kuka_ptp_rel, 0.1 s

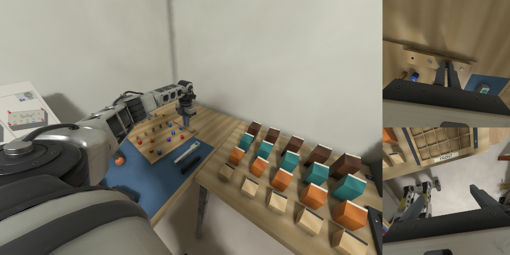R joints 33 100 -11 119 -71 105 -153, 294 -406 248, 0 0 -100, 0 -100 0, 110. L joints 70 48 -65 49 -107 89 -5, 539 458 36, 0 0 -100, -6 -100 0, 8. Torso joints 391. Base. Head 40 37. Camera 107 56 458, 61 51 -61, 64 -77 0

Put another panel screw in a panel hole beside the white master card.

R: PTP_REL {A1 -0.11, A2 -0.08, A3 0.12, A4 -0.02, A5 -0.05, A6 0.06, A7 0.04}
L: PTP_REL {A1 1.86, A2 0.44, A3 0.53, A4 0.90, A5 -0.20, A6 2.64, A7 7.43}
L: GRIP(0.0)
